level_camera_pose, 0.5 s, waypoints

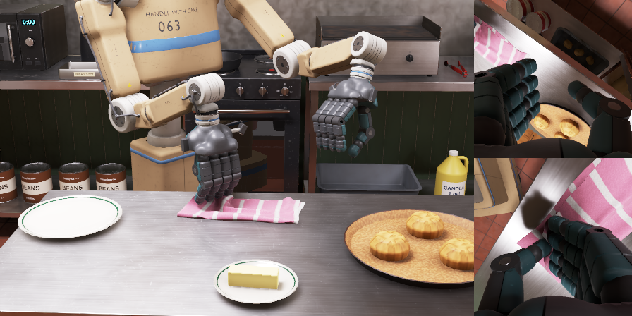R -70 652 1567, 4 100 -4, 56 -6 -83, 0, tips 0 -17 180, 43 3 183, 14 3 183, -14 3 183, -43 3 183. L 277 559 1654, -27 91 -33, 83 39 40, 50, tips 0 40 180, 43 -36 183, 14 -36 183, -14 -36 183, -43 -36 183. Camera 1592, 0 34 94, 100 1 0
R483663642504600496556494417000t500500500i500500500m500500500r500500500l500500500 L569640663473591467583539540050t500500500i500500500m500500500r500500500l500500500

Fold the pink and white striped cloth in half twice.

R483666642501600499557499418000t500522490i500490496m500490495r500490495l500490496 Lr500499500l500499500
